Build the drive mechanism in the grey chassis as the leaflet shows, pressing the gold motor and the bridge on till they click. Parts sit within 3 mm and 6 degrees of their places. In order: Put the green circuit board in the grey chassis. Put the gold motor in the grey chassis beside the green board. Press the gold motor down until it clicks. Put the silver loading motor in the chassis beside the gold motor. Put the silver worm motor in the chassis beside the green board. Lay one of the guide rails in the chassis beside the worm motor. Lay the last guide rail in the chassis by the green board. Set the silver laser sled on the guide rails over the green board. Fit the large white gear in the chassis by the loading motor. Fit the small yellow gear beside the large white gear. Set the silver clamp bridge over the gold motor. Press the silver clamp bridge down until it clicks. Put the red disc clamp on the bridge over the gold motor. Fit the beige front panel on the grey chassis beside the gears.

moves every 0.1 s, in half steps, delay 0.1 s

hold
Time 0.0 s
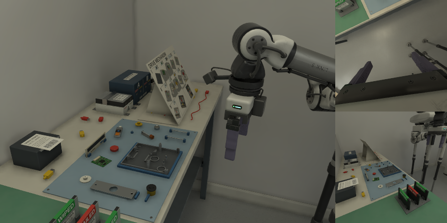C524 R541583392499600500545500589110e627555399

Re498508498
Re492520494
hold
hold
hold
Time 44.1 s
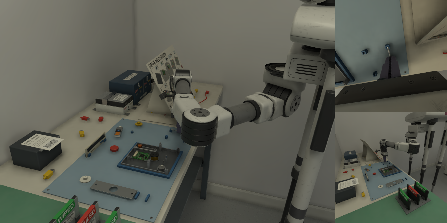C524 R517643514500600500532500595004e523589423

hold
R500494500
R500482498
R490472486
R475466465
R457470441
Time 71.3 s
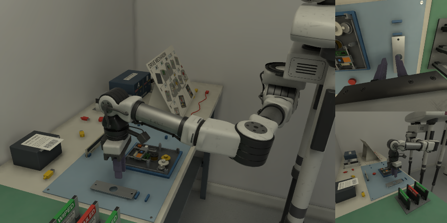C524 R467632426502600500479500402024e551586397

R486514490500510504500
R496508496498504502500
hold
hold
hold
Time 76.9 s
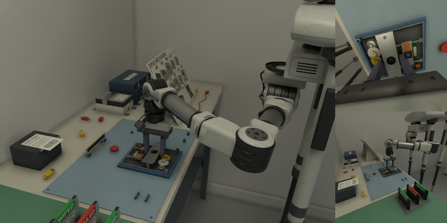C524 R492637464499600500405499533050e552590397

R500496498
R500486498
R500484500
R500490500
R500496500
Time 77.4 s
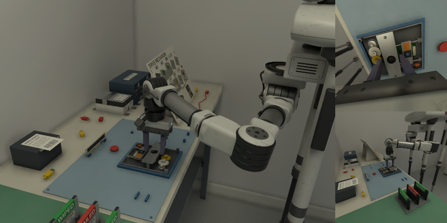C524 R492635464499600500405499533048e552589397

R500498500
hold
hold
R500500500502500500478
hold
hold
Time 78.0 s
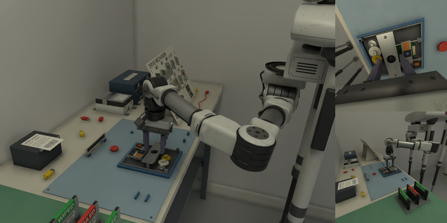C524 R492634464499600500405499533047e552589396

hold
hold
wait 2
R500506500
R500514500
R500520500
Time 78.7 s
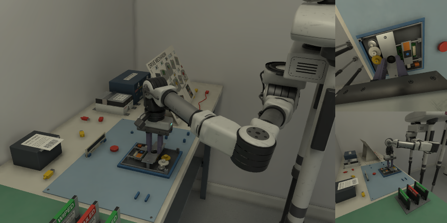C524 R492635464499600500405499533026e553589396

R500526500
R500532500
R500536502
hold
hold
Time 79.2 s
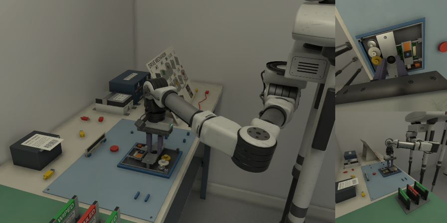C524 R492635464498600500405498533026e553590396

R500522500500500498517e502518500
R500506500
R500476500e498476498
R492446502e496436504
R460438515e469436521
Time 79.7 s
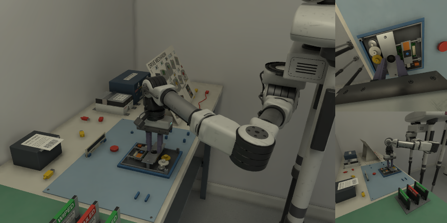C524 R492632464499600500405499533030e552589397

R425458530e441456543
R403490542e422484558
R399510543e422500564
R401526542e426510566
R405536538e434518564
